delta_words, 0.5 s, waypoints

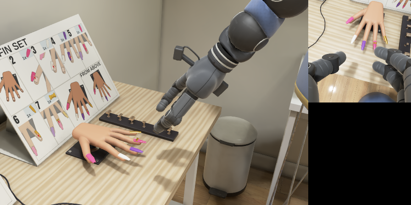R 41 428 695, -55 82 13, 24 0 97, 50, tips 0 -37 177, 15 36 178, -15 36 178. Base. Camera 599, 2 49 87, 100 -4 0

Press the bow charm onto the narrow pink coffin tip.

done
